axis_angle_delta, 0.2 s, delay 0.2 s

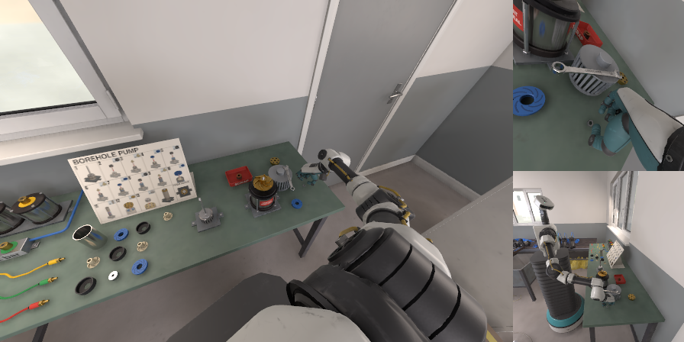R 396 -602 33, -1 0 -100, 95 30 0, 11, tips 18 28 107, 18 66 107, 6 43 75, -10 40 66, -21 39 60. Base. Head -35 45. Camera 61 -53 716, 57 -40 -71, -57 -82 0

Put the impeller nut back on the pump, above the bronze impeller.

position: -0.1 0.0 -0.5; rotation: 0.00 -0.01 -1.00 17.8; gripper: 1.1; thumb: 0.0 0.0 0.0; index: 0.0 0.0 0.0; middle: 0.0 0.0 0.0; ring: 0.0 0.0 0.0; little: 0.0 0.0 0.0
base: 0.0 0.0 0.0
